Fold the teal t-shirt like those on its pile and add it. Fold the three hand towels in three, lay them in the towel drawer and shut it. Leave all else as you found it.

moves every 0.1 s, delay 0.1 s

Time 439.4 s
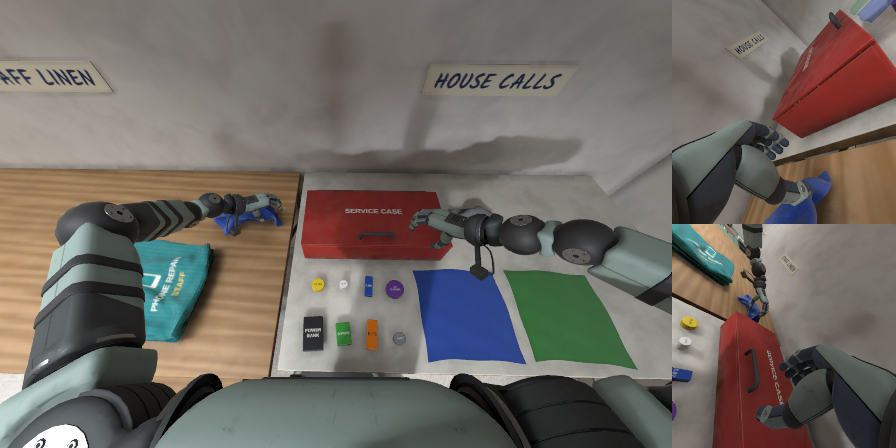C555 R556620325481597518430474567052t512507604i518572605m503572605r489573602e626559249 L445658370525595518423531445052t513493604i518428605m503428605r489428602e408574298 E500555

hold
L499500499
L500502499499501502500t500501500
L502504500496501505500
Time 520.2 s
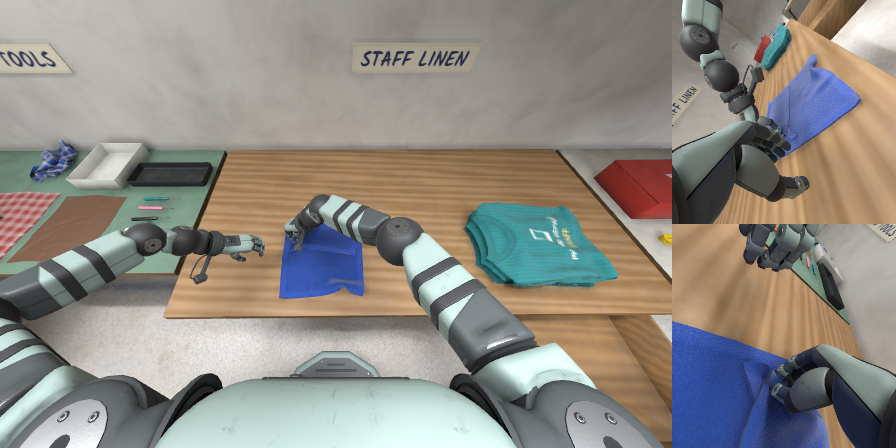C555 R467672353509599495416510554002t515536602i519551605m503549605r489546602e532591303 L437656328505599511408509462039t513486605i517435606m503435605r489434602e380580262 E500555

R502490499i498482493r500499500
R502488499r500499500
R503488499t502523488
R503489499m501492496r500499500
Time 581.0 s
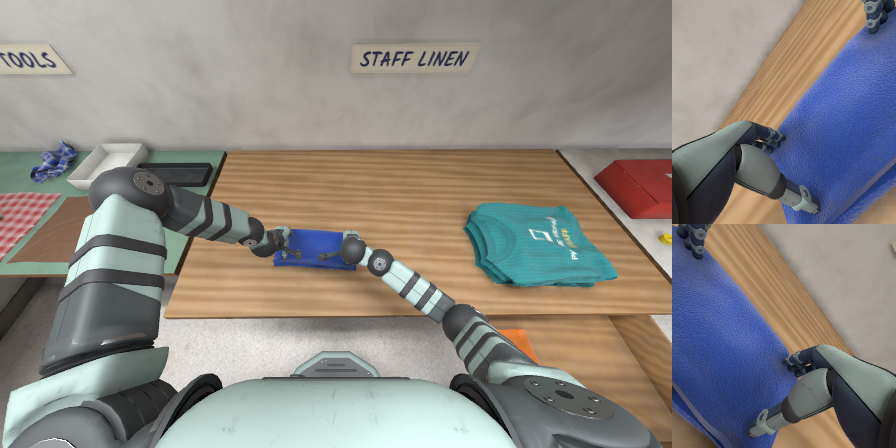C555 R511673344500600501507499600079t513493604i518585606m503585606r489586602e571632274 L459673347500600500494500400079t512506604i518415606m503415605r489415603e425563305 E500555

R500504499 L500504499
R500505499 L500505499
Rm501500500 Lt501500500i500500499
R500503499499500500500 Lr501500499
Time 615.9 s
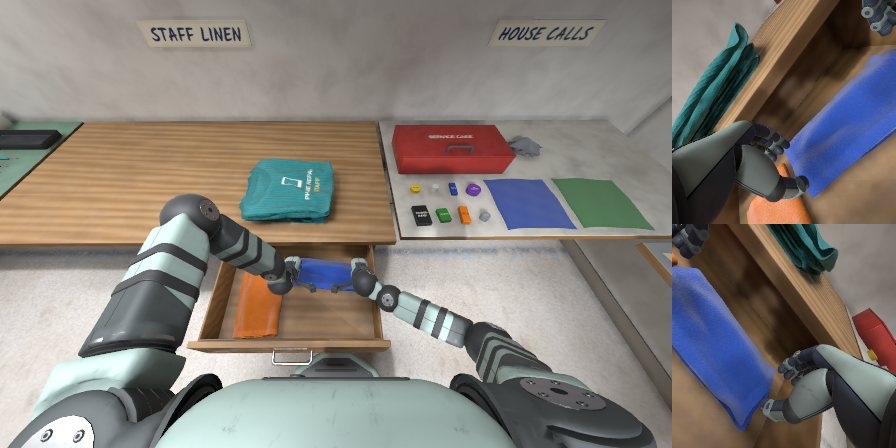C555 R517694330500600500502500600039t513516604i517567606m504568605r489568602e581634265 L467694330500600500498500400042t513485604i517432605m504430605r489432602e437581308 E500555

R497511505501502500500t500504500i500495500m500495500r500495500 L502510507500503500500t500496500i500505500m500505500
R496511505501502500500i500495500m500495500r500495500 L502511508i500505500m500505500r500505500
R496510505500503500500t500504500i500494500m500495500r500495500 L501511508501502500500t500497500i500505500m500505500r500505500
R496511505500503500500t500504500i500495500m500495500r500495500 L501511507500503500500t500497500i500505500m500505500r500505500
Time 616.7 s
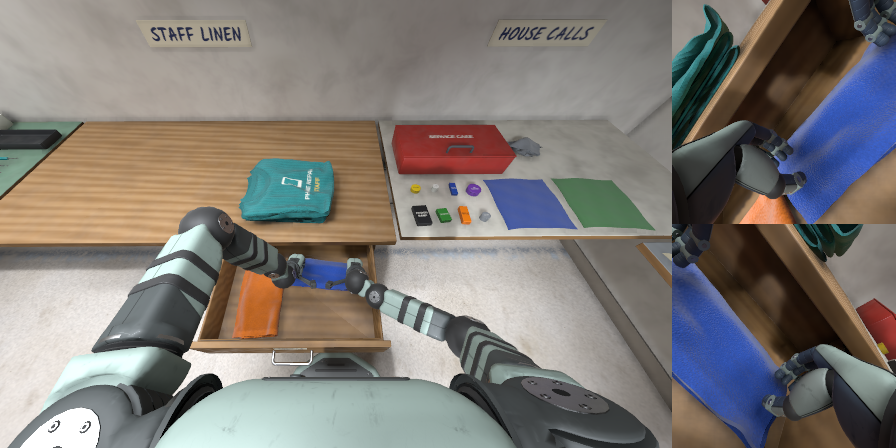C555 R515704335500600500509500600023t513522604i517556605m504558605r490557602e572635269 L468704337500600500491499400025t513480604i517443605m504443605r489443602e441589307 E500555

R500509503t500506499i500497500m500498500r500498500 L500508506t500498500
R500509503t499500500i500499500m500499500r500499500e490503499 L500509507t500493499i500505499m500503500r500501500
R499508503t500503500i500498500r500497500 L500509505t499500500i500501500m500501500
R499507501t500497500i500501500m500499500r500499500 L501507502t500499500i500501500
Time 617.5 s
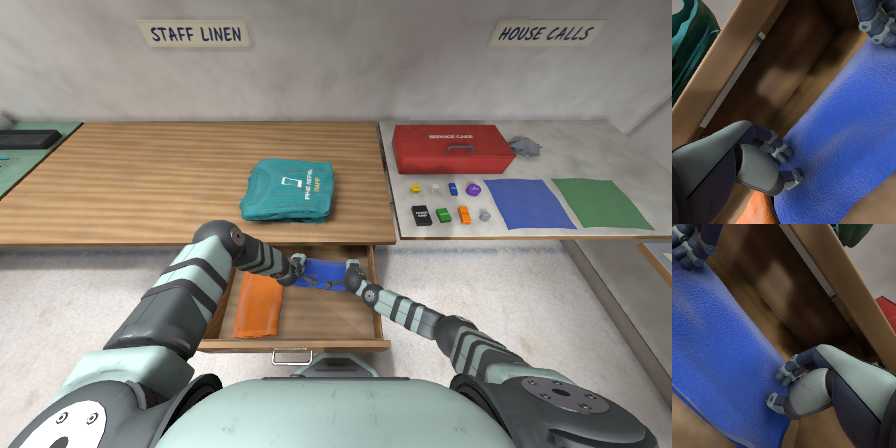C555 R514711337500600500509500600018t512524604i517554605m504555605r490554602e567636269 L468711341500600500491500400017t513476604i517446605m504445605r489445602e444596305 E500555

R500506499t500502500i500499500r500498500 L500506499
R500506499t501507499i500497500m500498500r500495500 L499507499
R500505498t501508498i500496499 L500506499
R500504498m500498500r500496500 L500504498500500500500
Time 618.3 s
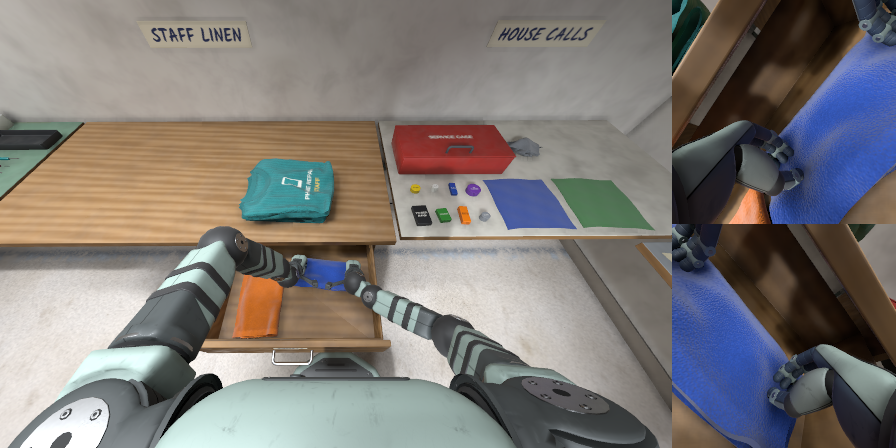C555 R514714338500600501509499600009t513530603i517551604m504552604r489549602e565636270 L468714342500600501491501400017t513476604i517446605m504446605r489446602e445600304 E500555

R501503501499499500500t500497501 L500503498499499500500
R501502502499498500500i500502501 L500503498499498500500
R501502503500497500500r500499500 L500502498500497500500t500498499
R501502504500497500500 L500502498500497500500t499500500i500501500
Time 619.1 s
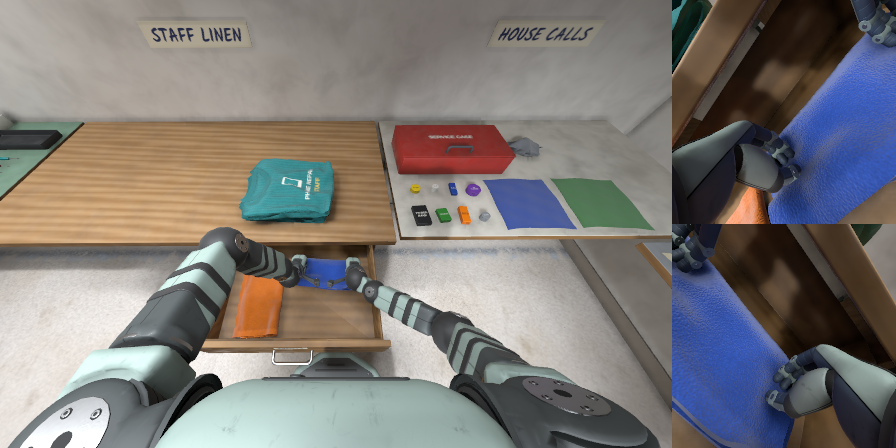C555 R514714341500600501503499600011t513527604i517550605m504551604r490547602e565636272 L468714342500600501496501400010t513471604i517449605m504447604r489450602e445600304 E500555

R502502504499498500500i500502501m500502502 L500502499499498500500t500501500r500503500
R502502503500498500500 L500503499500498500500
Ri500501501r500499500 Lt500501500
Rt500501500m500502501 L500502498m500500501
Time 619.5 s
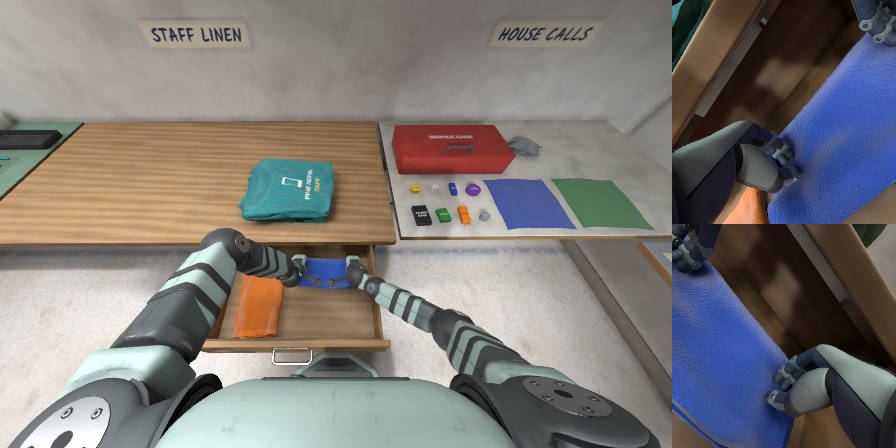C555 R515713343499600500500500600011t513526605i517549605m504550604r490547602e565635273 L469714343500600501500501400011t512472604i517450605m504448604r489452603e445601304 E500555

hold
Rm500501501
R501500500 L500500498
R501496499i500501500r500499501 L500495497t500501501i500498501
R501493499 L500492497
R501490498t499501500r500499500 L500489497
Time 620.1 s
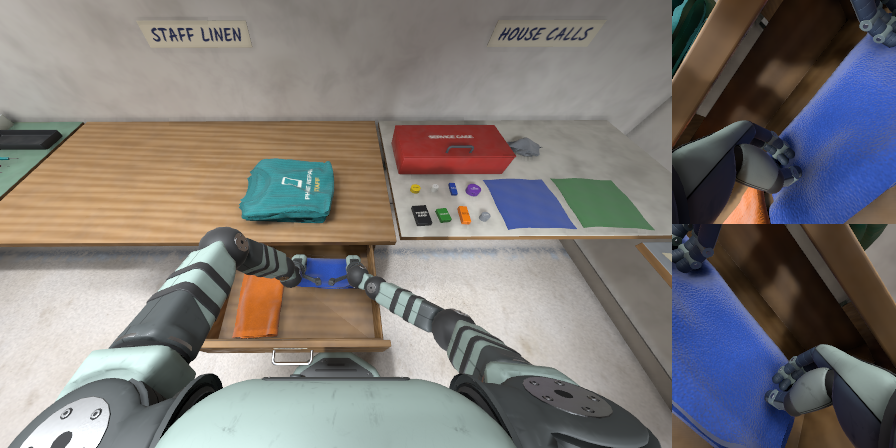C555 R515713342499600500500500600010t513527605i517549605m504550604r490546602e566635273 L469713342500600501500501400011t512473604i517449605m504448605r489453602e445600304 E500555

R501489498e504501497 L500487498t500499500i500501500m500501500r500501500
R501489498 L500488498t500501500i500499500m500499500r500494500
R501486494i500501500r500501500 L499485494t500503500i500497500m500497500r500493500
R503481487t500498500i500503500m500503500r500505500 L497481487t500504500i500496500m500496500r500493499
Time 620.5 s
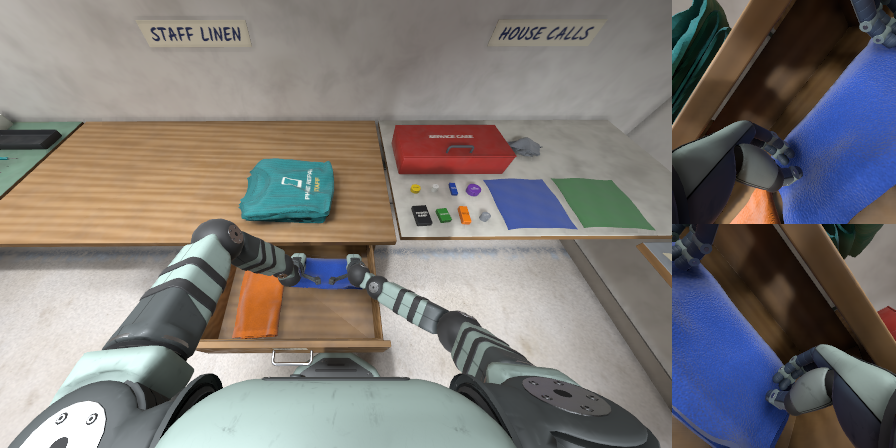C555 R515709342499600500500500600010t512528605i517550605m504550605r490545602e569635271 L468709341500600500500500400012t512473605i517448605m504448605r489452602e443595305 E500555

R504477482t500497500i500503500r500507500 L496477482t500502500i500498500m500498500r500496500
R505476480t500494500i500507500m500506500r500511500 L495476480t501503500i500497500m500497500r500495500
R505476481t500498500i500503500m500502500r500506500 L495476480i500498500r500497500
R505477481t500496500i500505500m500504500r500506500e516499491 L495477480t500504500i500497500m500496500r500496500e486482501
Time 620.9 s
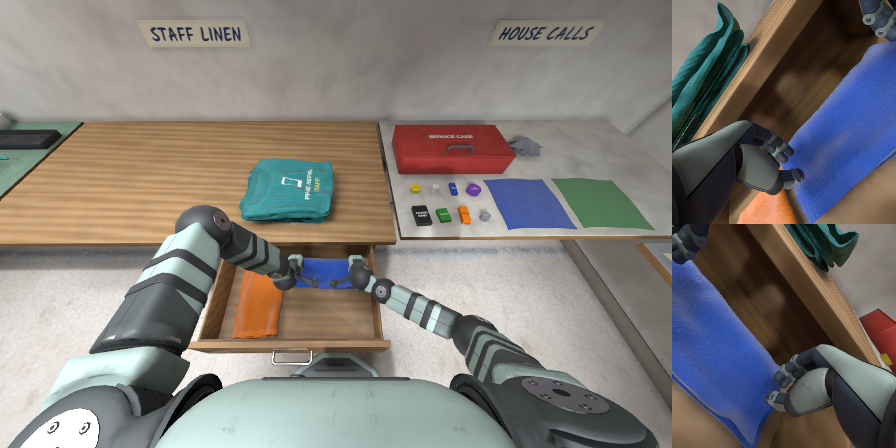C555 R516700335499600500500500600016t512525605i517554605m504554605r490552602e577634268 L467700335500600501500501400019t512476605i517445605m504445605r489445602e439586307 E500555

R504477482501500499500t500498500i500502500m500502500e515497493 L495477482501500500500t500502500m500498500r500498500
R504476485504499499500t500495500i500504500m500505500r500505500e517492500 L493477484503499500500t500503500i500497500m500497500r500497500
R504476487506498500500t500497500i500502500m500502500r500502500 L493477486505499500500
R504477487506498500500t500496500i500504500m500504500r500504500 L493477487506499500500t500504500i500497500m500497500r500497500
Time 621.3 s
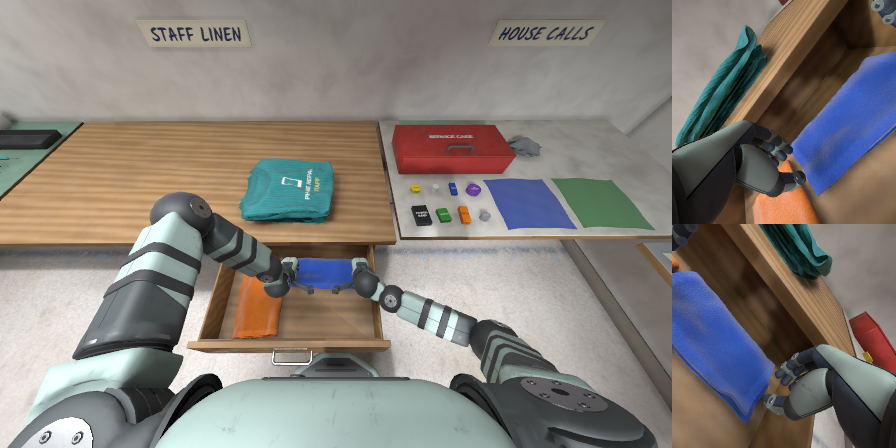C555 R519690328500600503500497600024t512521605i517558605m504558605r490558602e585631266 L465690327500600503500503400026t513480605i517441605m504441605r489441602e434578308 E500555

R504477487506499500500i500502500m500502500r500502500 L493477487506498500500t500502500
R503477487506499500500t501496500i500503500m500504500r500504500 L493477486507498500500t500503500i500497500m500497500r500497500
R503482489505499500500 L494482489505499500500
Lt500502500
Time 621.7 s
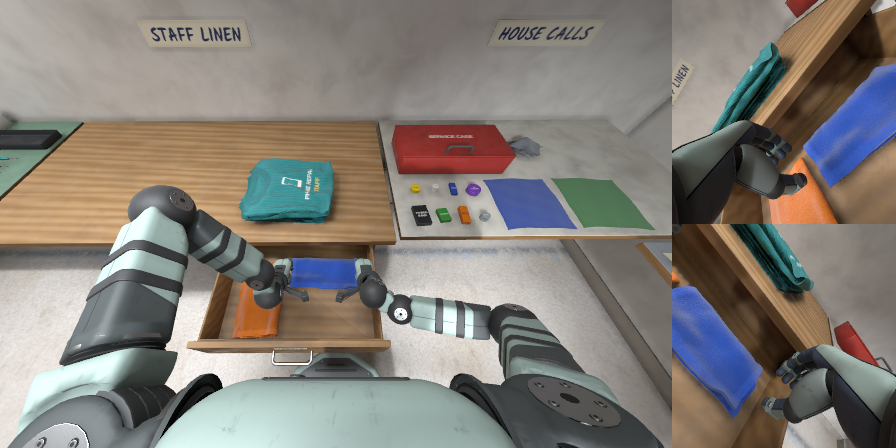C555 R520680323500599512497488599032t512517605i517561605m504562605r490562602e592623274 L461680322500599512503512401032t512483605i517438605m504438605r489438602e429574307 E500555

Rt500499500
R500500498
hold
hold
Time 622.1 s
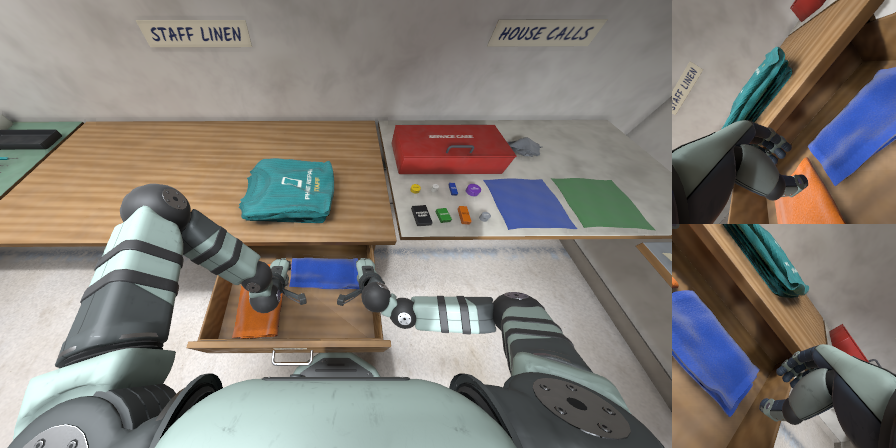C555 R521678322500599514497486599035t513515605i517563605m504564605r490564602e593620277 L461678321499599514503514401035t512484605i517437605m504437605r489436602e428573306 E500555

hold
R499500498
hold
R499500498 L499499499
hold
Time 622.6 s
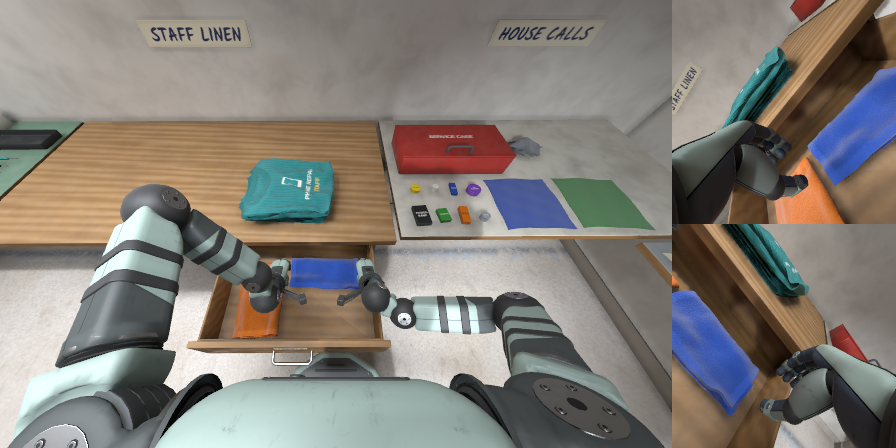C555 R521678322500599514497486599035t513515605i517563605m504564605r490564602e593619277 L461678321500599513503513401035t512484605i517437605m504437605r489436602e428573307 E500555

hold
hold
R505486500504500500500t500499500i500501500e504490507 L497487500504500500500t500501500i500499500m500499500r500499500
R511473501507500501500i500502500m500501500r500501500e506474521 L494474501507500500500
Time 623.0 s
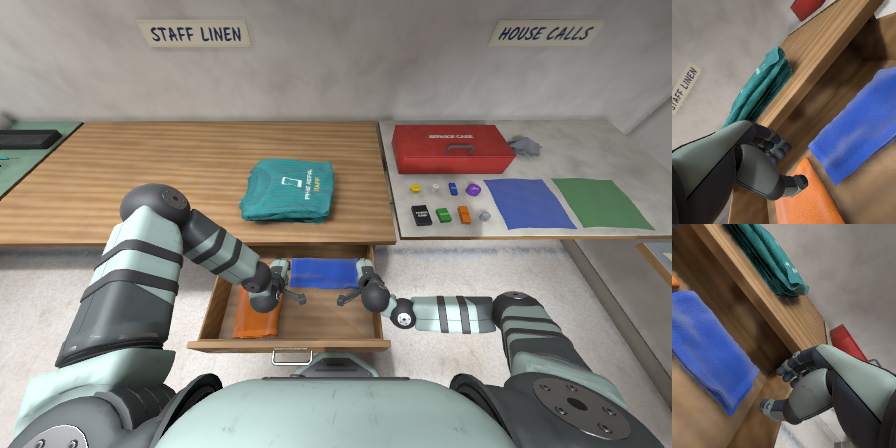C555 R521677322500599514497486599035t513515605i517563605m504564605r490564602e592619277 L460677321500599514503514401035t512484605i517437605m504437605r489436602e428573307 E500555

R514469501508500500500e503462532 L492469502508499500500t500502500i500499500m500499500r500499500
R514471500507500500500t500499500m500501500r500501500 L493470502508499500500t500501500
R511473500506500500500t500499500i500501500m500501500r500501500 L493473501507500501500t500502500i500499500m500499500r500498500
R511476499506500500500t500499500r500501500 L493475501506500501500m500499500
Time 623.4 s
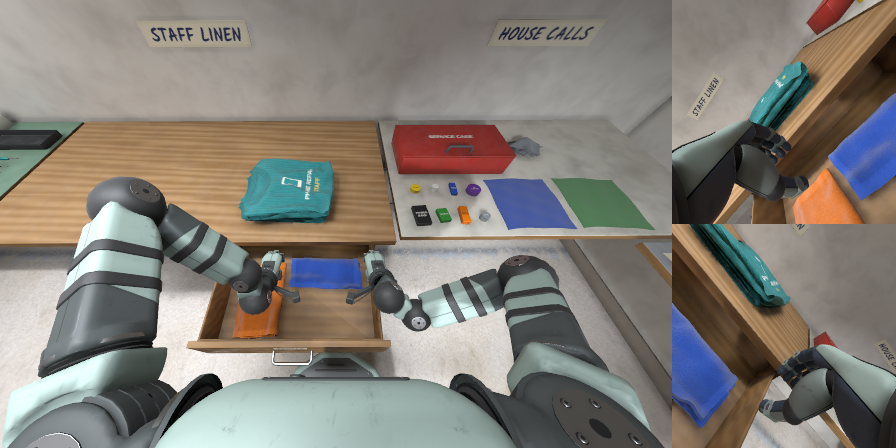C555 R527664324498597525497475597038t513514605i517565605m504565605r489565602e592604290 L457664323499597525503525403037t512486605i517436605m504436605r489435602e421567304 E500555

R513477500506499500500t500499500i500501500m500501500r500501500e457431541 L494476501506501500500i500499500m500499500
R515475503507497500500t500499500r500501500 L495476503507504499500i500499500m500499500
R515477503506496500500e458440515 L495477505507505500500
R513486501e476458506 L497484505
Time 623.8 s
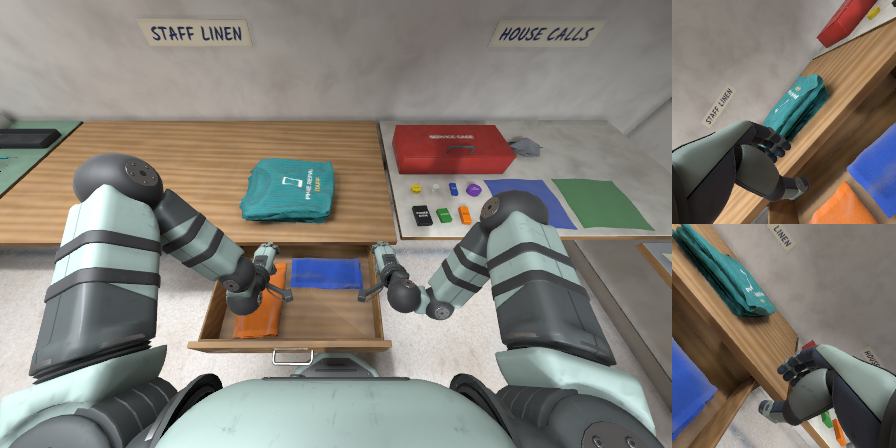C555 R532654326496594534494465594040t513513605i517565605m504566605r489566602e576576306 L455654324501594534500534406040t512487605i518435605m504434605r489434602e427557305 E500555

Re499478499 L499494501501501500500e523492501
R500500496500500500500e512490496 Le508498500
Re515494494
Re516493494
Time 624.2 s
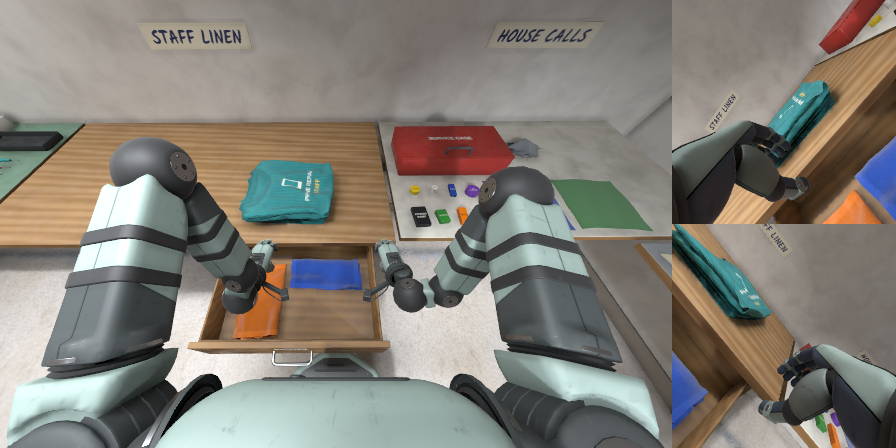C555 R534653327496593536492464593040t513513605i517566605m504566605r489566602e569564308 L454653326501593536498536407040t512487605i518435605m504434605r489434602e441551306 E500555

Re515492495
Re513495495
Re513497496
Re513498496
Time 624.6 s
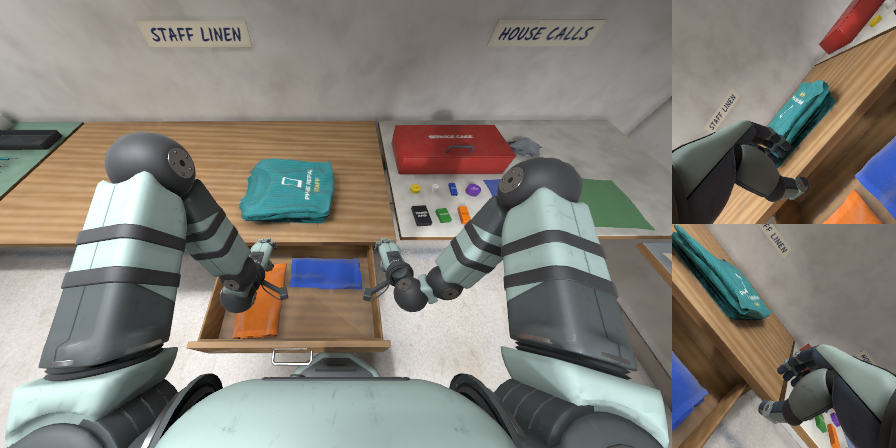C555 R534652327496593536492464593040t513513605i517566605m504566605r489566602e573559306 L454652326501593536498536407040t512487605i518435605m504434605r489434602e441550306 E500555

Re512498496
Re511500496
hold
R502497498501499500500t500499500i500501500m500501500r500501500e494491501 L500497499501501500500i500499500
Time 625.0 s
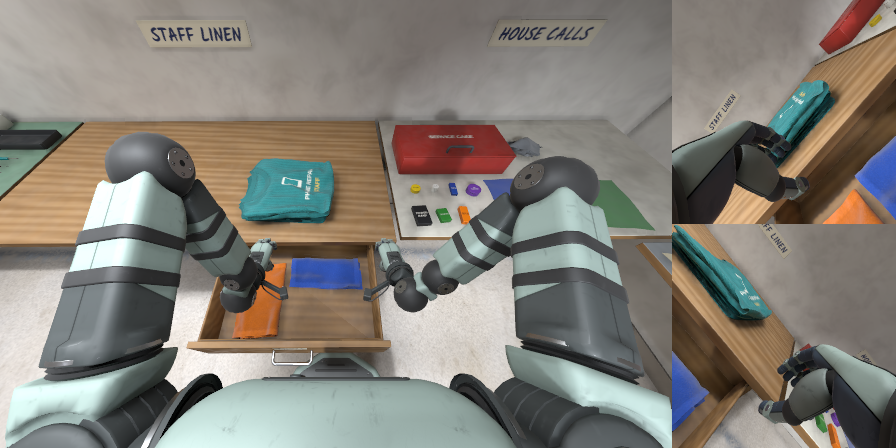C555 R534652326496593536493464593040t513513605i517566605m504566605r489566602e577558305 L454652326501593536498536407040t512487605i518435605m504434605r489434602e441550306 E500555

R505492500502497500500 L498491501503502500500e531494499
R509487502504496500500 L496485503504503500500e546491496
R510485503504497500500 L495484503504503499500e548496495
R507488503503499500500e452485493 L496489501503503500500e530499496
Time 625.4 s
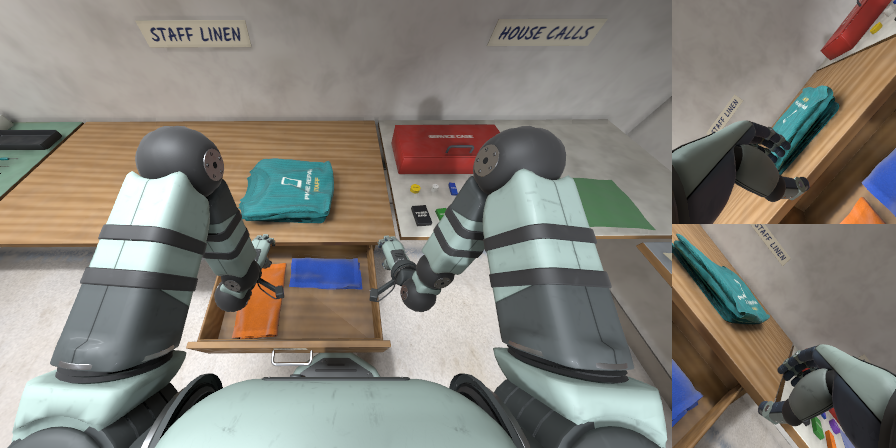C555 R536648327494592540488460591041t513513605i517566605m503566605r489567602e558548305 L453647327503592540495540408040t512487605i518434605m504434605r489434602e452547305 E500555

Re494496498 L499496500502501500500e510500498
R503499500e512502502 Le502501499
Re514503502
R500499500501500500500e513505503
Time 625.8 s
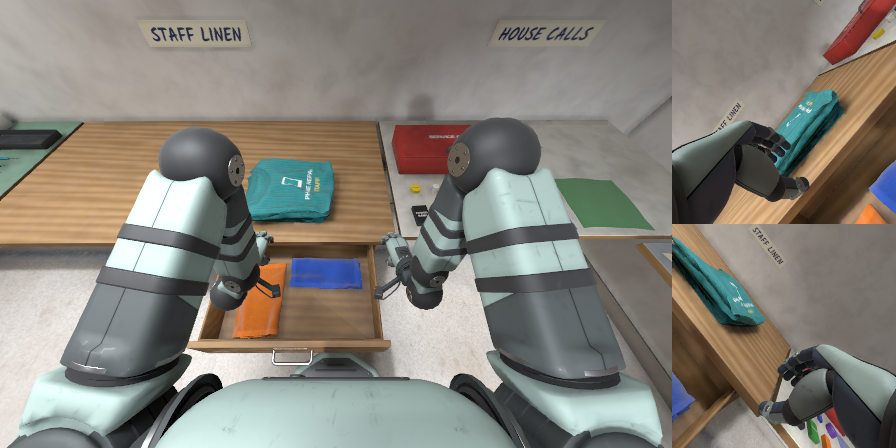C555 R537646328493591541488458590041t513512605i517566605m503566605r489567602e547544304 L452646328504591542494542410040t512487605i518434605m504434605r489434602e460547304 E500555

Re513509504 L500499498
Re512510504
Re509509503
Re508510503
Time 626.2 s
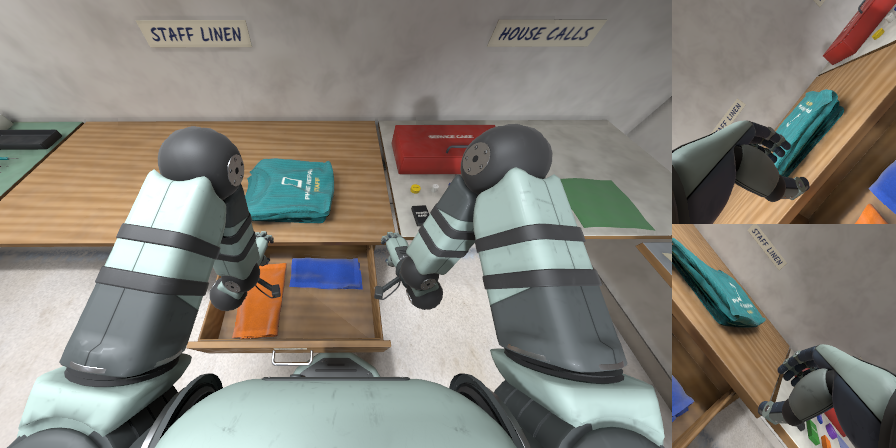C555 R538646328493591541488458590041t513512605i517566605m503566605r489567602e553547305 L452646328504591542494542410040t512487605i518434605m504434605r489434602e460547304 E500555

Re508511503
R503495499501499500500e488504501 L499495500501501500500t500501500m500499500r500499500
R509484502505496500500 L496484503505504500500e528503495
R514475505508494501500t500499500i500501500m500501500r500501500 L493475505507506500500t500502500i500499500m500499500e525503495
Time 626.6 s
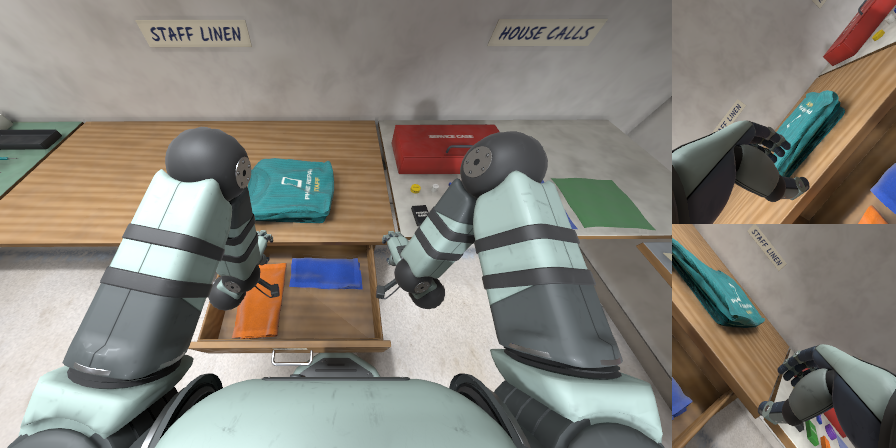C555 R538644328492590542487457589041t513512605i517566605m503566605r489567602e555550306 L452644328504590543493543410041t512487605i518434605m504434605r489433602e462547303 E500555

R516471507508493501500 L492472506508507499500e512501497
R516471507508493501500e477498495 L492472507508507499500m500499500r500499500e499499500
R515472507508494501500t500499500e505498500 L492473507508507499500e489496502
R514479506506495502500e511498501 L495478506507505499500e486496502
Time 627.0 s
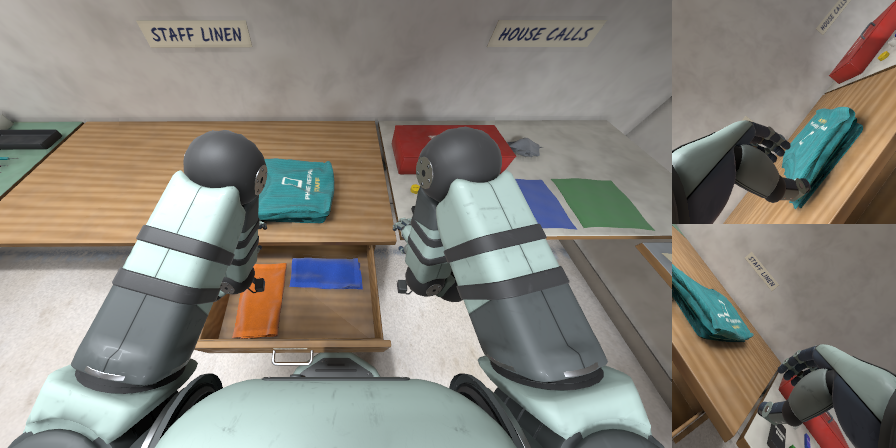C555 R546631333485584553478445581043t512512605i517567605m503567605r489568602e540546304 L449631332511584553483554418043t512489605i518433605m503433605r489432602e467546303 E500555

R508489502504497501500e504500501 L498488502504503500500e492498501
R502497499e500501500 Le498501501
Re499501500
hold
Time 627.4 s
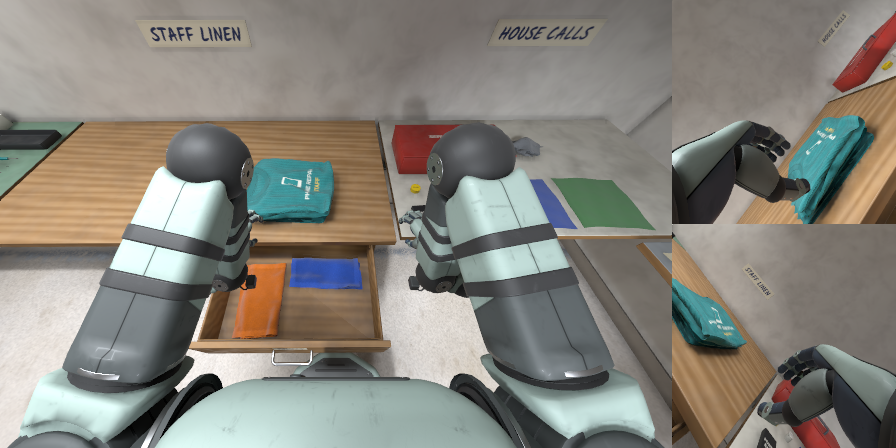C555 R548628334483582555476443578044t512511605i517567605m503567605r489568602e541545303 L448627333513582556481557420043t512489605i518433605m503433605r489432602e463545303 E500555

E506498
E527489
E558477
E592463
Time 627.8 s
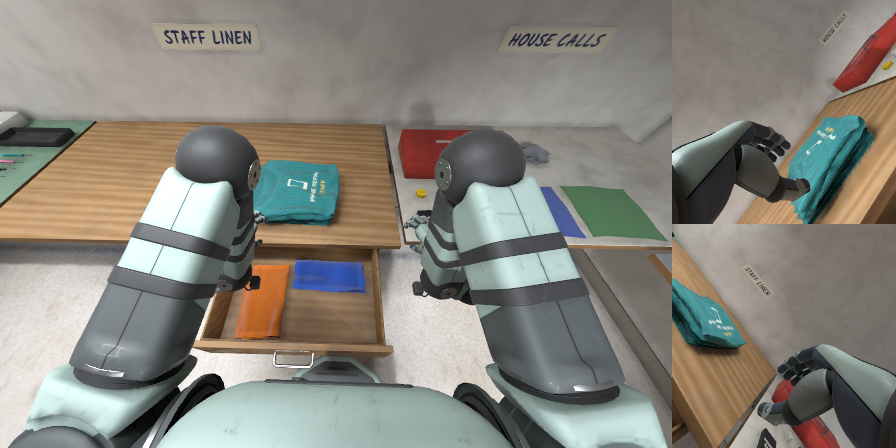C554 R553628331486582556480443579044t512511605i517567605m503567605r489568602e545546301 L453628336516582555477557421043t512489605i518433605m503433605r489432602e468545304 E503554

E621452
E638445
E640445
E628449
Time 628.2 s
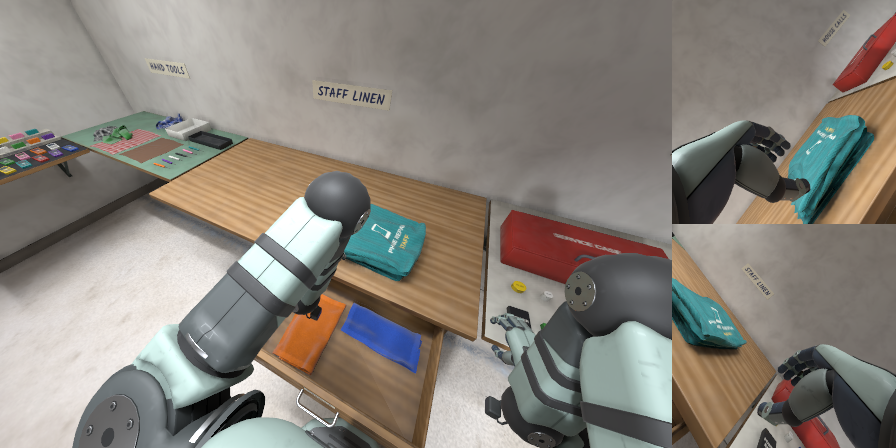C542 R595632290515582556521443579044t512511605i517567605m503567605r489568602e573550268 L510632343540582541442557442043t512489605i518433605m503433605r489432602e507550309 E532542

E603459
E567473
hold
hold
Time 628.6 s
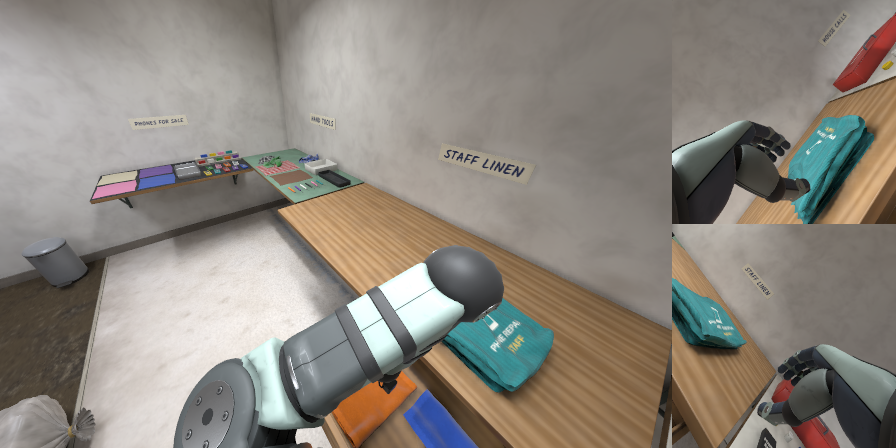C533 R612636245536582545552443563044t512511605i517567605m503567605r489568602e583554233 L556636328553582520423557471043t512489605i518433605m503433605r489432602e539553298 E556533

hold
hold
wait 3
B500502500
B500506500
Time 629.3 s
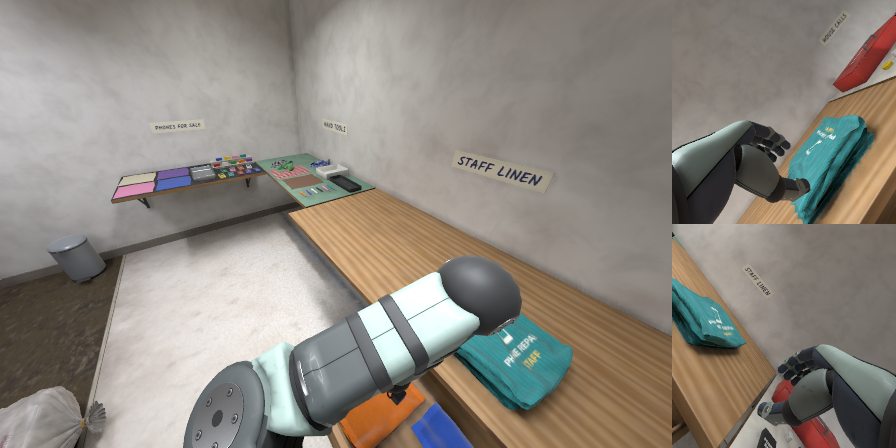C532 R613636241538582543553443562044t512511605i517567605m503567605r489568602e583554231 L559636326554582519422557474043t512489605i518433605m503433605r489432602e541554296 E558532

B500512500
L498500501 B500519500
B500525500
B500529500
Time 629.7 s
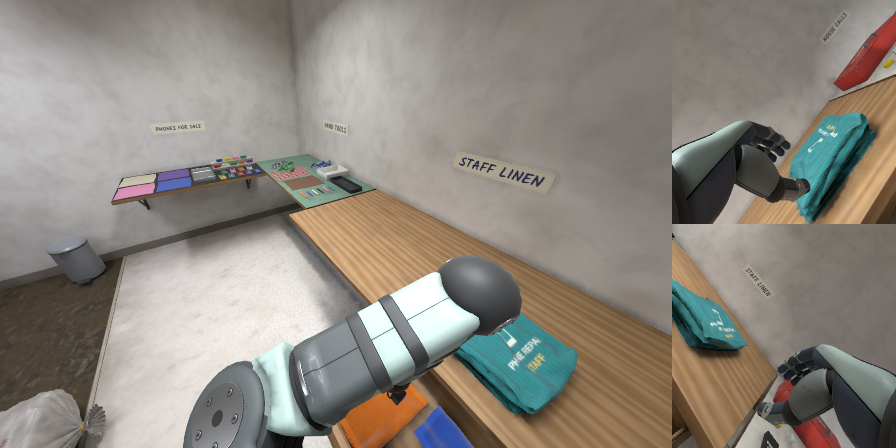C532 R612636242537582544554442562044t512511605i517567605m503567605r489568602e583554232 L558636326554582519422557474043t512489605i518433605m503433605r489432602e541554297 E558532

B500534500
B500540499
B500544499
B500549500
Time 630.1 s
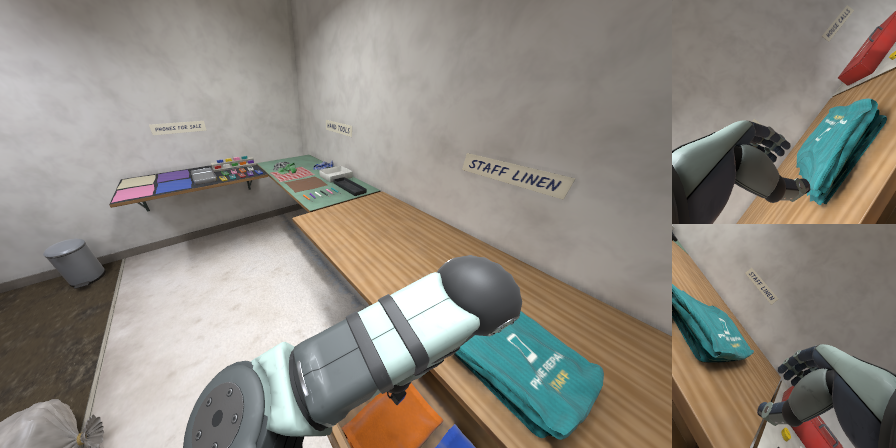C532 R612636242537582544553442562044t512511605i517567605m503567605r489568602e582554234 L559636326554582519422557474043t512489605i518433605m503433605r489432602e540554299 E558532

B500553500
B500557500
B501560500
B501562500
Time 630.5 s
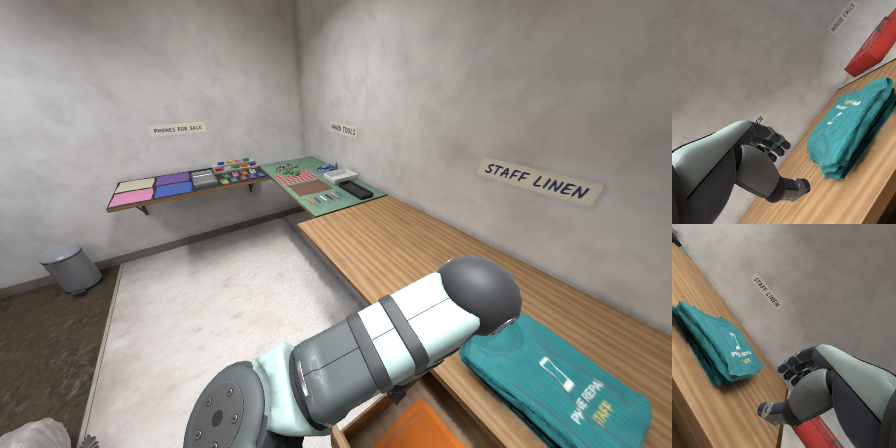C532 R613636242538582544553443562044t512511605i517567605m503567605r489568602e582554234 L559636326554582519422557474043t512489605i518433605m503433605r489432602e540554299 E558532

B500565499
B500567499
B500569499
B500570500
